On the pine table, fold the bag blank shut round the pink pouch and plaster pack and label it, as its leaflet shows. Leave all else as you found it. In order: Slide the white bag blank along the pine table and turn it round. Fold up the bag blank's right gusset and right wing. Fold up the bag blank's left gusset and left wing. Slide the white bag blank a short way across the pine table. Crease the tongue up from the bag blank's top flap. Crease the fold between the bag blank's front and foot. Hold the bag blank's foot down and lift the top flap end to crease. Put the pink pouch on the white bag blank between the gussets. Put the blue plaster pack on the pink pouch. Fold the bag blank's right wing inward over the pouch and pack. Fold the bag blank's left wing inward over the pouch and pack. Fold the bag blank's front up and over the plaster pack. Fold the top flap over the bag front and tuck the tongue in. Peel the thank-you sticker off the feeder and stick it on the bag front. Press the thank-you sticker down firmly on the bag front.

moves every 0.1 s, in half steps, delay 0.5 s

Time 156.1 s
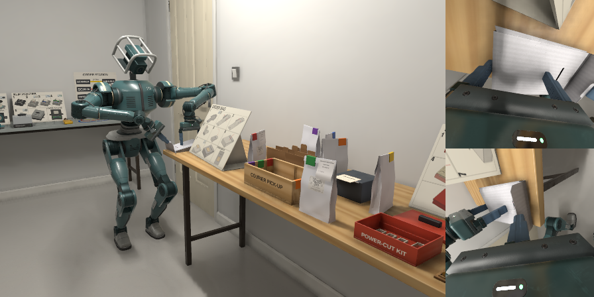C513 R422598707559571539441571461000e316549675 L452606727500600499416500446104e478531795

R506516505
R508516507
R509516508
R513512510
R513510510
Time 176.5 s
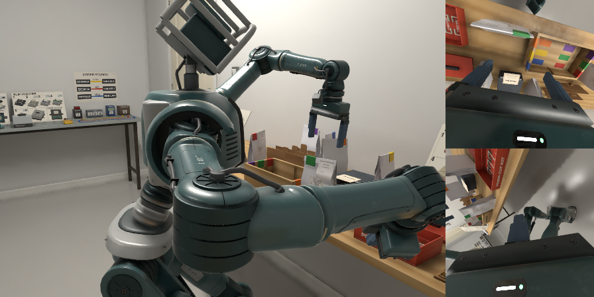C513 R574582396506571570494571429000e500540330 L585560508491599514448484584106e541494555

L534536526513500506500
L524526519509500505500
L514514510
L503504503502500501500
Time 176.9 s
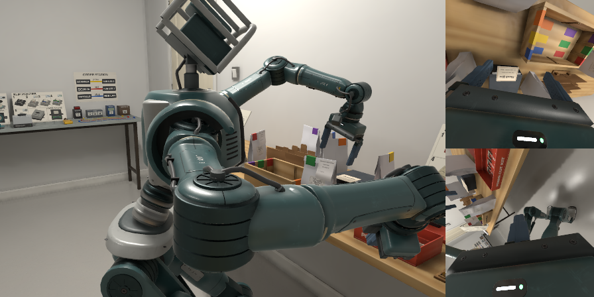C513 R574582396506571570494570429000e500540330 L596573518481594529450465580106e552504548

L500500500
hold
hold
L500518500
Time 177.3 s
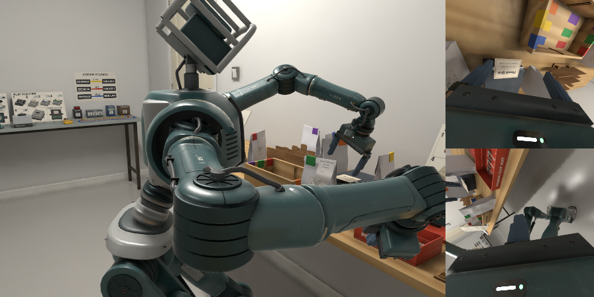C513 R574582396506571570494571429000e500540330 L603581523476590537452456576106e556510543

L499534502e506524508
L497536505e505526514
L495526509e500518515
L493512511e498510516
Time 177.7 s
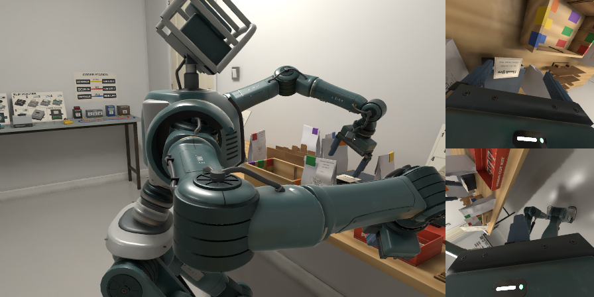C513 R574582396506571570494571429000e500540330 L603581523476590537452456576106e556510542

L492500512e494498515
L492492512e492492512
L492492512500500500486
L496500507498500499500
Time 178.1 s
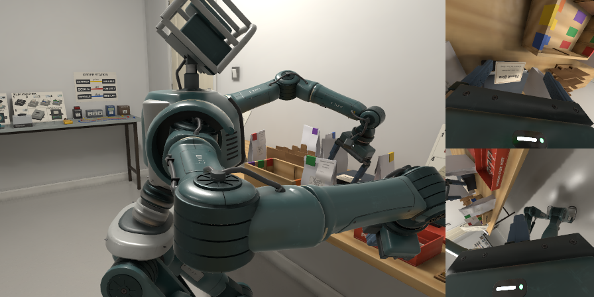C513 R574582396506571570494571429000e500540330 L602588524476590537452456576106e557514545

L503504497497500497479
L505506491495500497500
L505508491495500497482
L506508491495500497500
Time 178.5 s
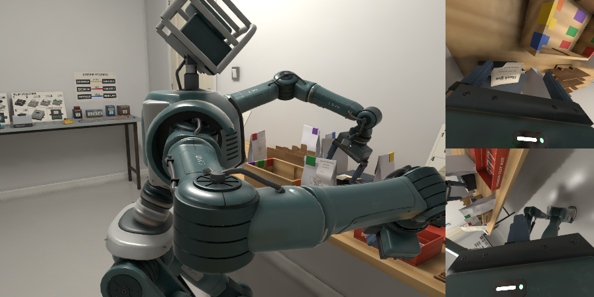C513 R574582396506571570494571429000e500540330 L601587526477590537452457576096e556514548

L506506491495500497482
L506506491493500496500
L506506491493500496482
L506506491495500497500
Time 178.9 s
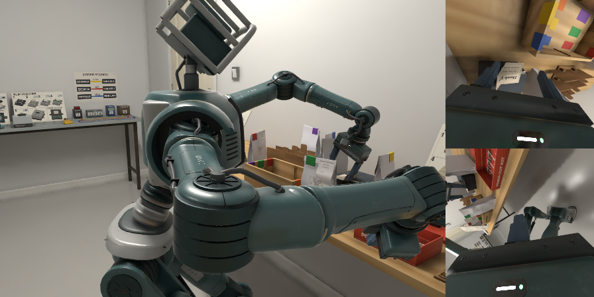C513 R574582396506571570494571429000e500540330 L602588525479592534451460578071e556514549

L505504489495500497482
L507504489495500497500
L507504489497500497483
L507504489
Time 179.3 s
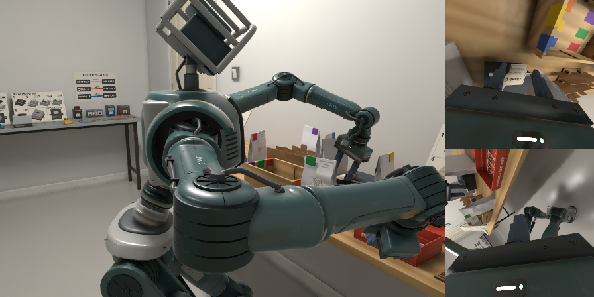C513 R574582396506571570494571429000e500540330 L603590523482594529450465580044e556515549

L505504489498500499483
L505504491
L506504491
hold
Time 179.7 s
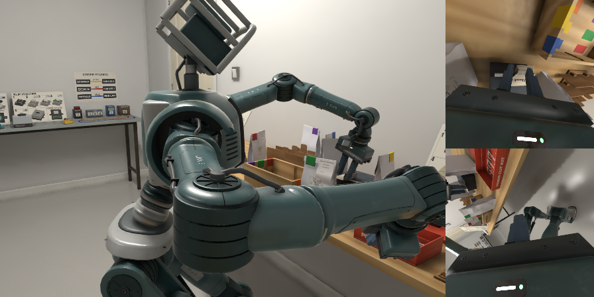C513 R574582396506571570494571429000e500540330 L605591520484595526450469581014e556515549

L503500495
hold
hold
L500500500
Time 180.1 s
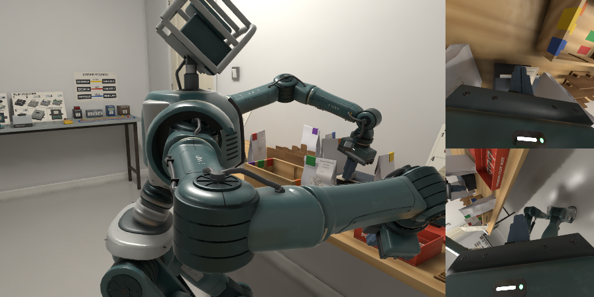C513 R573582396506571570494571429000e500540330 L605591519484595526449470581000e557516548

hold
hold
L500478500
L501456498
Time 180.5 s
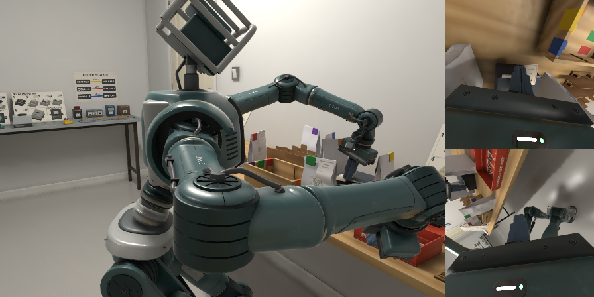C513 R574582396506571570494571429000e500540330 L606591518484595525450470581000e557516547

L503440495
L504436493
L505444491
L505458491
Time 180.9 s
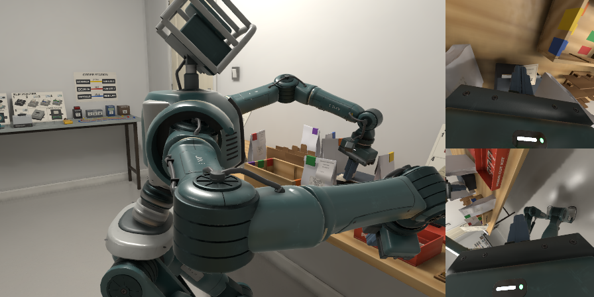C513 R574582396506571570494571429000e500540330 L606588518484595525450470581000e557516547

L503480495
hold
hold
hold
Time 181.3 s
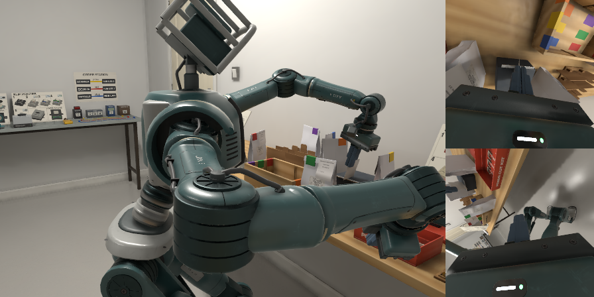C513 R574582396506571570494571429000e500540330 L607577517484595525449470581000e555510546

hold
L501492496504514501500
L502482494507530504500
L502470492511546505500
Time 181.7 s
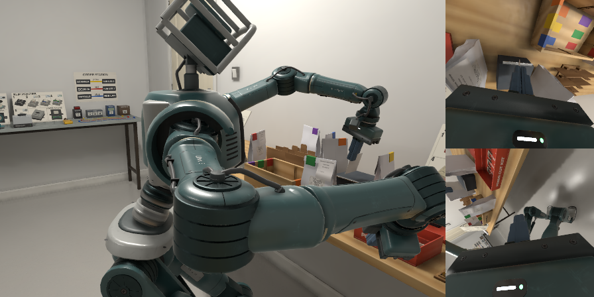C513 R574582396506571570494571429000e500540330 L607574516484595525449470581000e555510545

L504464493513558506500
L505460489515564506500
L505460489515564506500e490470483
L506460487515566506500e487468488
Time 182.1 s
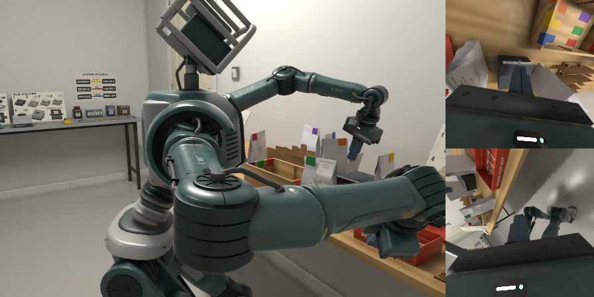C513 R574582396506571570494571429000e500540330 L608572515486595529459467585000e555509543

L506458487515566504500
L507458489516566502500
L507458489515566498500
L505460489516564496500
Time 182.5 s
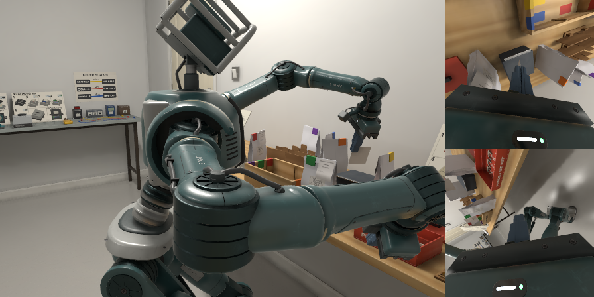C513 R574582396506571570494571429000e500540330 L609563513501590544508456589000e554503540

L505460489514566493500
L507460489514566493500
L507458489513566491500
L507458489509566488500e461484552
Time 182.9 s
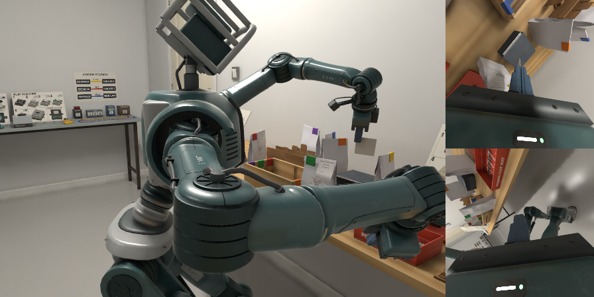C513 R574582396506571570494571429000e500540330 L610555511521585549545447572000e550497541

L507460489508564488500
L507460489508566486500
L507460489506564485500
L505460489506562487500
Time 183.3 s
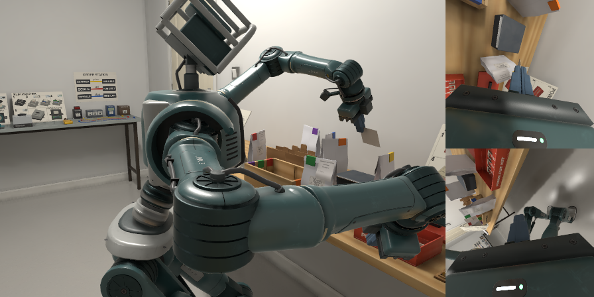C513 R574582396506571570494571429000e500540330 L612544508552577537571437531000e544492549

L503466490505556489500
L502474492503544490500
L502484494502530492500e481512526
L501492496
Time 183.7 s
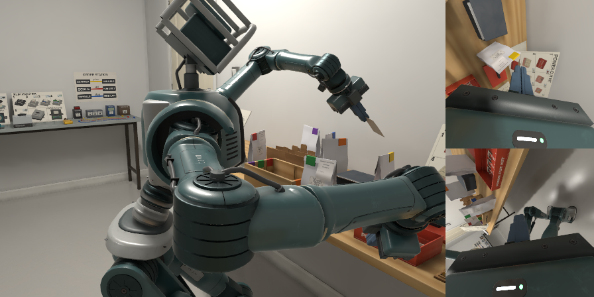C513 R574582396506571570494571429000e500540330 L613537506571569513570429497000e535493563

L501496498501504498500
L500500500500500500500
hold
hold
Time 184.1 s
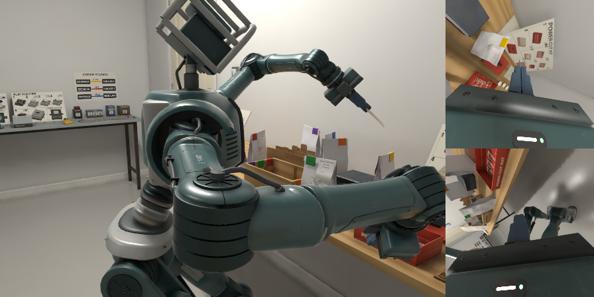C513 R574582396506571570494571429000e500540330 L613531504576564490559425472000e530498572

hold
B498501499
B495504498
B492506497
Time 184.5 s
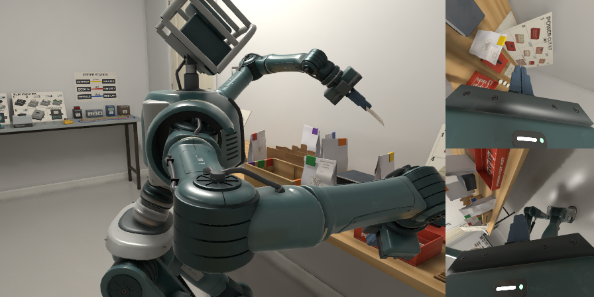C513 R574582396506571570494571429000e500540330 L613530504577563489559424471000e529498572

B488508496
B485511495
B482514494
B479516493
B476517492
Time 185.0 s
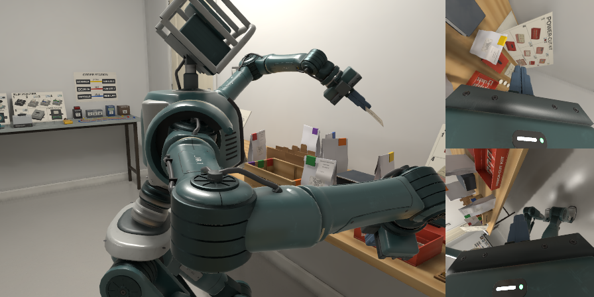C513 R572582396506571570494571429000e498540331 L612530504576563489559424471000e528498573

B473519491
B470522489
B467525488
B465526488
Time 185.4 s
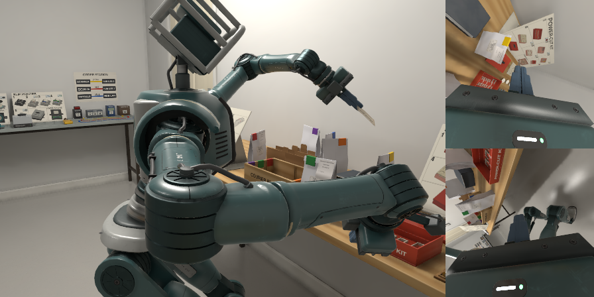C513 R564582400507571570493571430000e488540337 L606530507576563488558424470000e522498578

B462528487
B460530486
B458531485
B456533485
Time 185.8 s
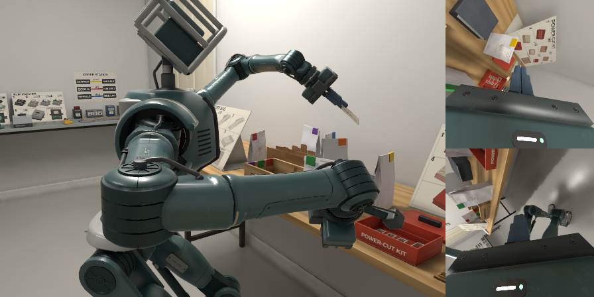C513 R550582406510571570491571430000e471540346 L595530512576564485557424468000e513498586

B454534484
B452536483
B451537482
B449538482
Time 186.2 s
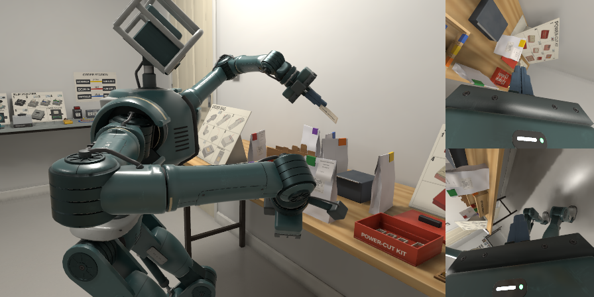C513 R528582418513571569487571430000e448540359 L578530521575563482556424466000e501498598

B448539482
B447540482
B447540481
B447540481
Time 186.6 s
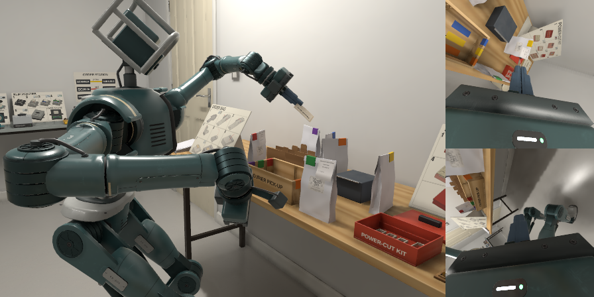C513 R508582429516571569484571431000e422540377 L562530530574563478554424463000e487498612

B446540481
B445541481
B446540481
B446540481
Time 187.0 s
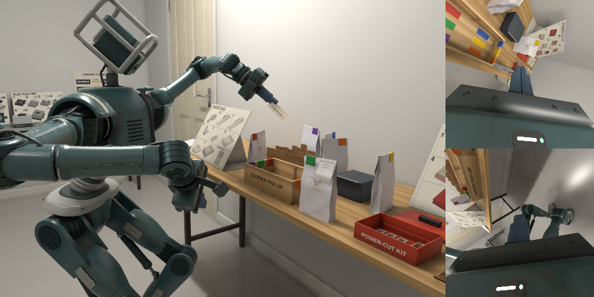C513 R480582447520571568480571432000e395540398 L541530545573563474552424460000e473498629

B446540481
B447540481
B449539482
B449539482
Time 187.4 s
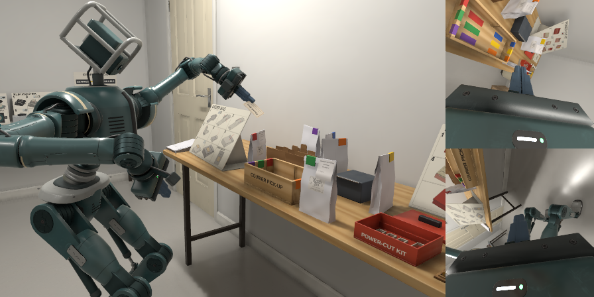C513 R455582465524571566476571433000e367540421 L522530559571563470549424457000e459498647

B451537483
B452536483
B454534484
B455533484
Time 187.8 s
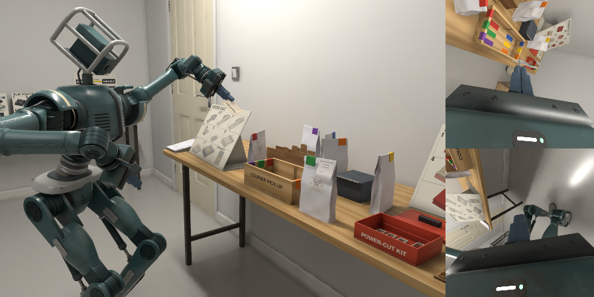C513 R432582484528571565472571435000e342540445 L504530574569564465547424454000e446498666

B457532485
B458531485
B461529486
B464526488
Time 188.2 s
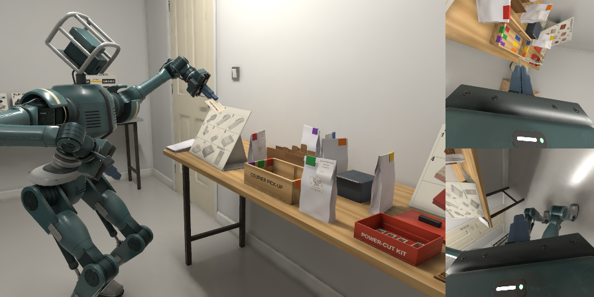C513 R415582500531571563469571436000e320540468 L490530587568563462544424452000e436498683

B467525489
B469523489
B472521490
B475518491
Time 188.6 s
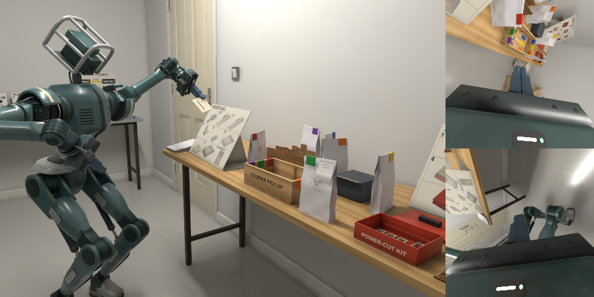C513 R398582517534571562466571438000e302540489 L477530600566563459542424450000e427498698

B478516492
B481514493
B485511495
B488509496
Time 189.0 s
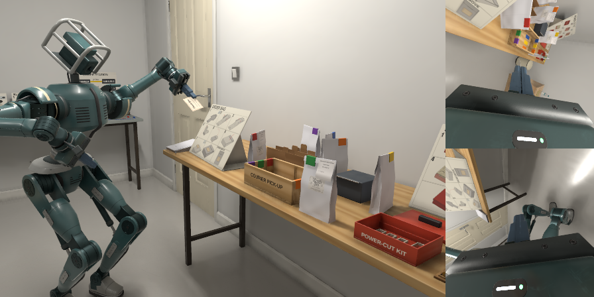C513 R386582531536571561464571439000e290540505 L468530611564563457540424449000e422498710

B491506497
B494504498
hold
B497503499
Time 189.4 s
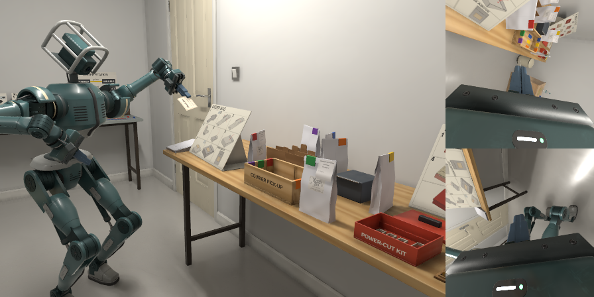C513 R378582540537571560463571440000e282540515 L462530618563563455539424448000e418498718

B493506497
B488511495
B482516494
B477520492
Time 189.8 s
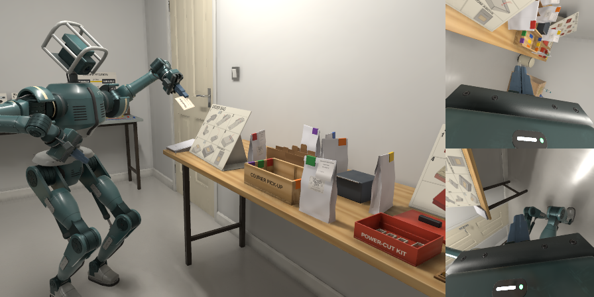C513 R375582543538571560462571440000e280540518 L460530620563563455539424448000e417498720

B473524490
B469527488
B466531487
B463533486
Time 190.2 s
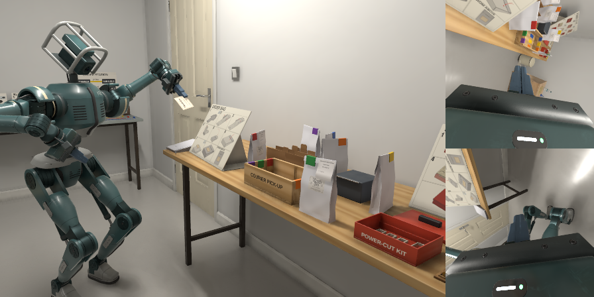C513 R372582548539571559461571441000e276540525 L458530624562564454538424447000e416498725

B461535485
B460536484
B459538484
B458538484
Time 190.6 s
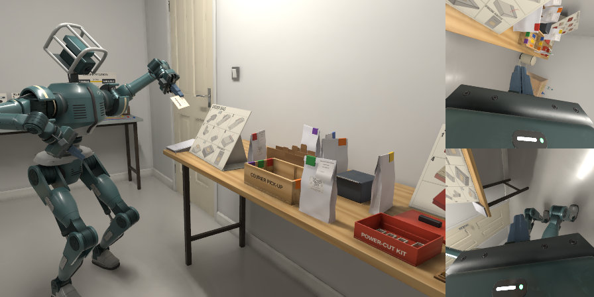C513 R363582561540571558460571442000e266540543 L452530634561564452537424446000e413498738

B459537485
B460536485
B462534485
B464533486
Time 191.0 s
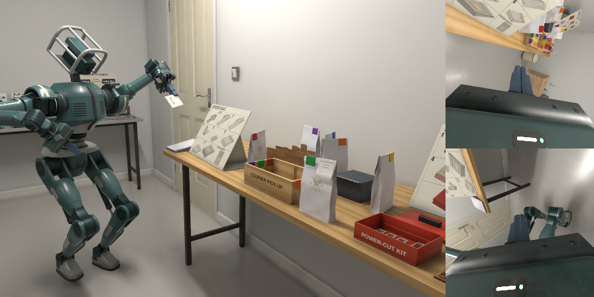C513 R350582583543571556457571444000e253540568 L442530652558563449534424444000e409498756

B467530487
B470526489
B474523490
B478519492
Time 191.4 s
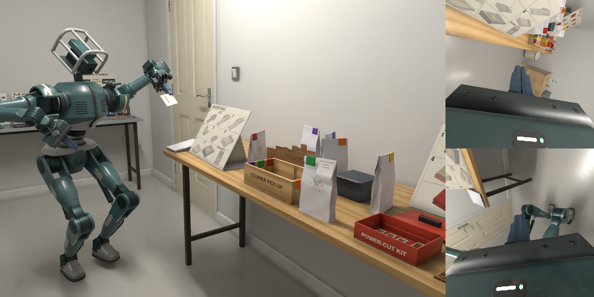C513 R339582605546571554454571446000e241540594 L434530669556563447531424443000e406498774

B483515493
B488510496
B494506498
hold
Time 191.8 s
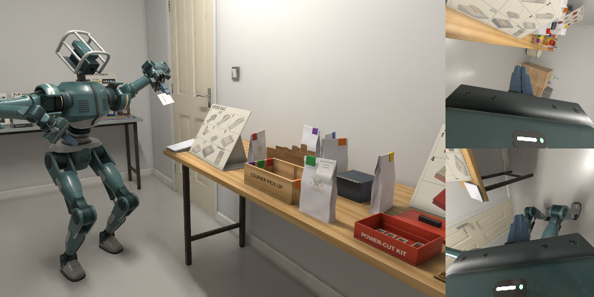C513 R331582621548571552452571448000e233540614 L428530682554563445529424442000e404498788

B500503499
B499507499
B498511499
B497515499
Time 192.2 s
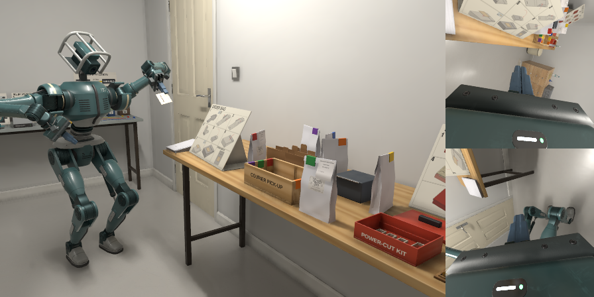C513 R328582628549571551452571448000e230540622 L426530688553563444528424441000e403498793

B496519498
B495522498
B494525498
B494528497
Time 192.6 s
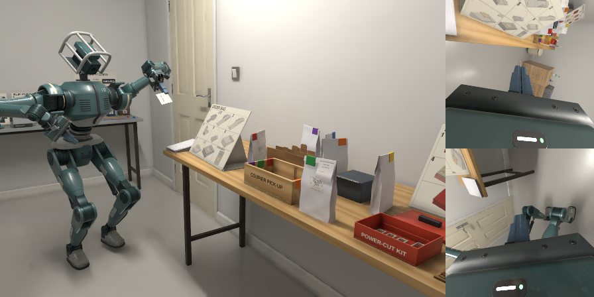C513 R329582629549571551451571449000e231540624 L427530689553563444528424441000e405498795

B494531497
B494532497
B493534497
B493536496
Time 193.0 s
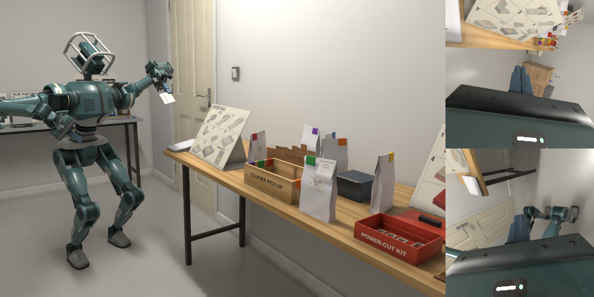C513 R333582638549571551451571449000e234540633 L432530697553563443528424441000e409498803

B493537496
B492538496
B492538496
B492538496
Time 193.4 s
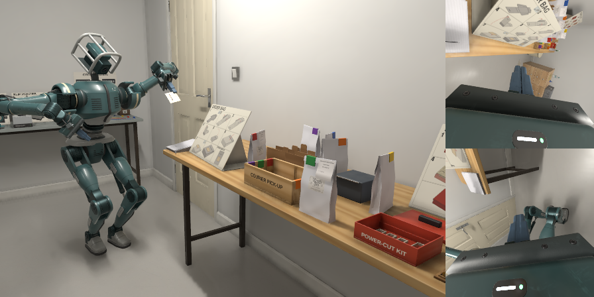C513 R338582649549571551451571449000e240540647 L437530707552563443527424441000e417498815

B493537497
B493536497
B493536496
B493534496
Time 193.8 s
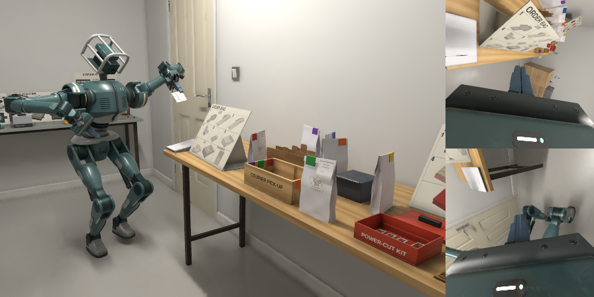C513 R344582663550571550450571450000e247540662 L444530720551563442526424440000e425498828

B493531497
B494529498
B495526498
B495524498
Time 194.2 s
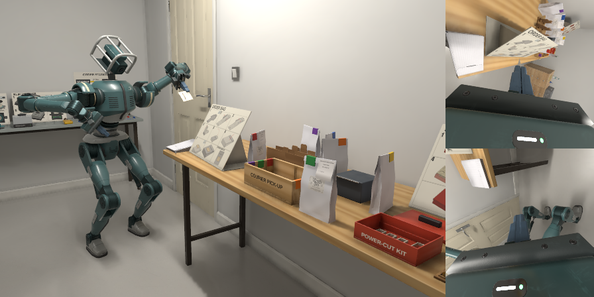C513 R352582679551571549449571450000e254540677 L453530735551563442526424440000e434498841

B496521498
B497517498
B497513498
B498509499
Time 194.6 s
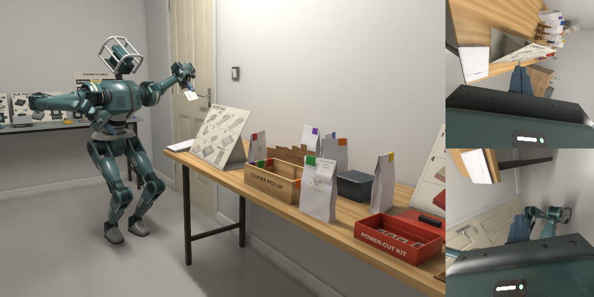C513 R357582689551571549449571451000e259540689 L458530744550563441525424440000e441498852

B499505500
hold
hold
hold
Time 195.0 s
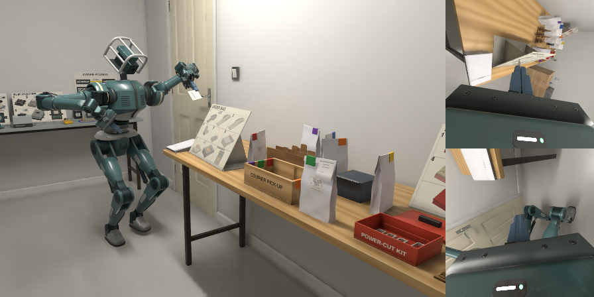C513 R361582697551571548449571451000e262540696 L462530751550563441525424440000e445498858

hold
R522504504500502500500 L495518494
R547508508500504500500 L488536486
R572514511500506500500 L486554476
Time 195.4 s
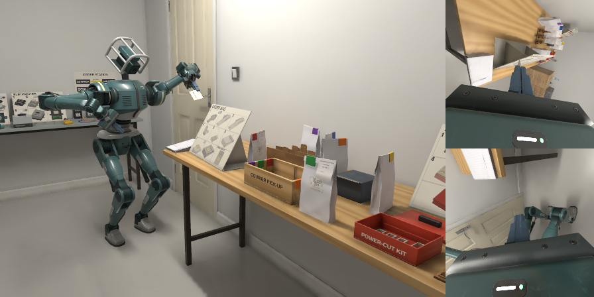C513 R362582698551571548449571451000e263540698 L463530752550563441525424440000e446498859

R591516513500506500500 L481566471500502500500
R601518514500508500500 L477576467
R602518516500508500500 L477578467e510514453
R602518516500508500500 L476580465e508514449
